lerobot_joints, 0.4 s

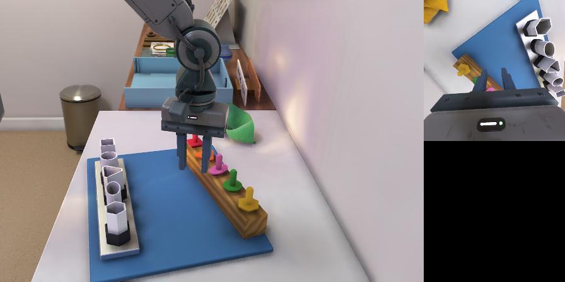R joints 31 43 15 96 -15 44 -74, 569 -189 160, -1 0 -100, -90 43 1, 32. Torso joints 570. Base. Camera 427 -801 552, 24 84 -48, 97 -26 3
{"j1.pos": 30.9, "j2.pos": 43.0, "j3.pos": 14.8, "j4.pos": 95.8, "j5.pos": -14.6, "j6.pos": 43.8, "j7.pos": -74.0, "grip.pos": 29, "t1.pos": 570.2, "forward.pos": 0.0, "left.pos": 0.0, "turn_left.pos": 0.0}

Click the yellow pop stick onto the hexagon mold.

{"j1.pos": 26.0, "j2.pos": 56.1, "j3.pos": 11.6, "j4.pos": 69.2, "j5.pos": -11.2, "j6.pos": 56.3, "j7.pos": -64.3, "grip.pos": 29, "t1.pos": 570.1, "forward.pos": 0.0, "left.pos": 0.0, "turn_left.pos": 0.0}
